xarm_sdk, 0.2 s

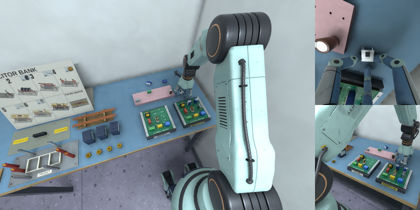R 497 -117 814, 0 0 -100, -13 -99 0, 29, tips 0 -24 146, 19 13 145, -18 11 145. Base. Camera 41 191 1489, 52 -15 -84, -28 -96 0
arm.set_servo_cartesian([496.8, -117.5, 814.4, 179.9, 0.0, -7.3])
arm.set_gripper_position(174)
arm.move_thumb(0.0, -23.8, 145.6)
arm.move_index(19.4, 12.5, 145.4)
arm.move_middle(-18.0, 10.6, 144.6)
base.move(0.0, 0.0, 0.0)

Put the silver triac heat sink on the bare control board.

arm.set_servo_cartesian([496.5, -116.9, 815.8, 179.8, 0.0, -7.3])
arm.set_gripper_position(155)
arm.move_thumb(0.0, -21.8, 144.8)
arm.move_index(17.5, 9.5, 144.3)
arm.move_middle(-17.8, 10.4, 144.6)
